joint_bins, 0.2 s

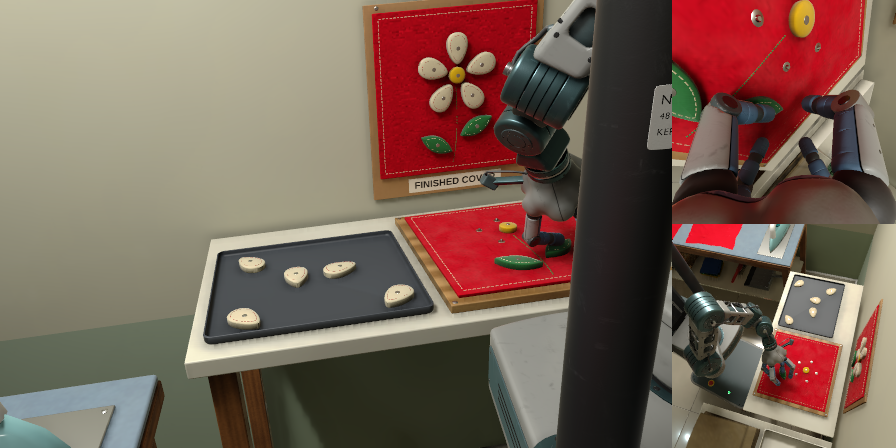R joints 42 -107 18 136 43 31 117, 456 -5 44, 44 -42 -79, 15 -83 53, 54, tips 0 -29 152, 44 0 158, 0 45 157, -45 0 157. Torso joints 538. Camera -361 307 409, 92 8 -38, 5 -100 -8

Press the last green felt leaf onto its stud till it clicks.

128 128 128 128 128 128 128 131 128 123 129 128 128 128 128 128 128 128 128 128 128
